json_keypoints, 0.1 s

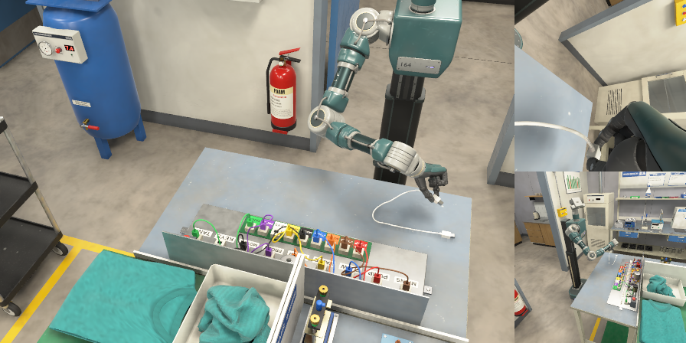R 449 123 914, 23 44 -86, -89 46 0, 5, tips 15 32 124, 16 60 125, 7 45 62, -10 43 56, -22 42 51. Base. Camera 1578 -44 2003, -69 -24 -68, -29 96 -5
{"arm": {"points": [420.9, 69.6, 1018.1, 460.2, 117.2, 914.5, 437.6, 128.8, 914.3], "thumb": [15.4, 32.2, 124.1], "index": [15.8, 59.9, 125.4], "middle": [6.5, 45.1, 62.3], "ring": [-10.4, 42.8, 55.8], "little": [-22.0, 42.1, 51.0]}, "base": [0.0, 0.0, 0.000]}

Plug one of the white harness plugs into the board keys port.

{"arm": {"points": [424.8, 74.8, 1050.3, 458.8, 95.6, 936.7, 444.6, 109.6, 936.8], "thumb": [17.1, 46.2, 120.0], "index": [18.0, 46.1, 120.5], "middle": [6.5, 45.1, 62.2], "ring": [-10.6, 43.0, 55.6], "little": [-21.6, 42.1, 51.0]}, "base": [0.0, 0.1, 0.000]}
